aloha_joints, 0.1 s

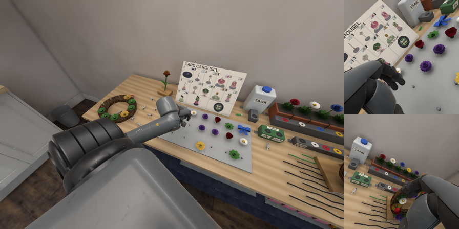R joints 30 79 2 127 74 -93 43, 520 -312 419, 0 0 -100, 100 0 0, 96, tips 17 -13 122, 29 106 123, 6 107 125, -18 107 121. L joints -21 37 -9 142 13 -78 32, 417 284 126, 0 0 -100, -100 -7 0, 63, tips 16 -7 124, 27 -86 125, 6 -87 125, -13 -40 67. Torso joints 718. Base. Head 45 50. Camera 105 55 648, 46 46 -77, 71 -71 0
[-0.359, 0.639, -0.156, 2.472, 0.231, -1.355, 0.563, 0.66, 0.016, -0.007, 0.124, 0.027, -0.086, 0.125, 0.006, -0.087, 0.125, -0.013, -0.040, 0.067, 0.517, 1.377, 0.027, 2.208, 1.296, -1.623, 0.756, 1.00, 0.017, -0.013, 0.122, 0.029, 0.106, 0.123, 0.006, 0.107, 0.125, -0.018, 0.107, 0.121, 0.718, 0.000, 0.000, 0.000, 0.785, 0.871]

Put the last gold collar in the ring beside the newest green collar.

[-0.264, 0.610, -0.333, 2.455, 0.115, -1.403, 0.625, 0.65, 0.016, -0.007, 0.124, 0.027, -0.085, 0.125, 0.006, -0.086, 0.125, -0.013, -0.040, 0.066, 0.518, 1.376, 0.027, 2.207, 1.296, -1.623, 0.755, 1.00, 0.017, -0.013, 0.122, 0.029, 0.106, 0.124, 0.006, 0.107, 0.125, -0.018, 0.107, 0.121, 0.718, 0.000, 0.000, 0.000, 0.784, 0.871]
